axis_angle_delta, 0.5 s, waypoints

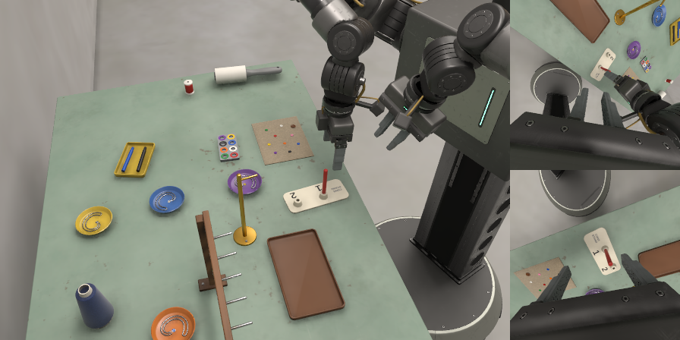R 368 -123 935, 3 -1 -100, 46 89 1, 92. L 363 22 1077, 11 -35 -93, 10 -93 36, 25. Base. Camera 945 485 1713, -36 -61 -71, -84 55 -5

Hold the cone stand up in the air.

right position: -0.7 1.6 -0.7; rotation: -0.03 0.00 1.00 11.8
left position: 0.3 0.2 0.0; rotation: -0.92 -0.21 0.33 1.7
base: 0.0 0.0 0.0
